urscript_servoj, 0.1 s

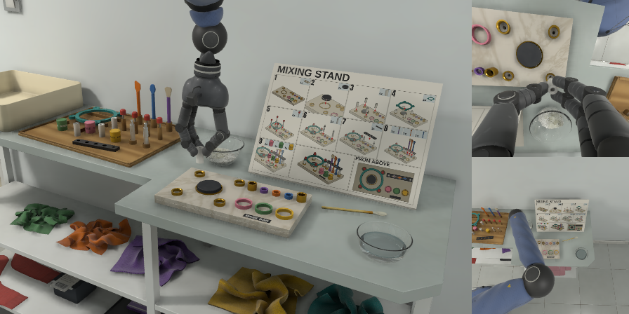R joints 108 45 -124 101 -66 11 30, 761 -321 98, -4 6 -100, -42 91 7, 4, tips 0 -14 176, 15 13 177, -15 12 178. Torso joints 742. Base. Camera 134 -1137 518, 62 68 -40, 75 -66 3
servoj([1.8824, 0.7857, -2.1570, 1.7710, -1.1483, 0.2002, 0.5219])
rq_move(249)
set_thumb([0.000, -0.014, 0.176])
set_index([0.015, 0.013, 0.177])
set_middle([-0.015, 0.012, 0.178])
set_torso([0.742])
set_base([0.000, 0.000, 0.0000])

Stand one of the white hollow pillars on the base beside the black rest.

servoj([1.8789, 0.7888, -2.1568, 1.7728, -1.1435, 0.1944, 0.5213])
rq_move(255)
set_thumb([0.000, -0.006, 0.173])
set_index([0.015, 0.007, 0.175])
set_middle([-0.015, 0.005, 0.175])
set_base([0.000, 0.000, 0.0001])
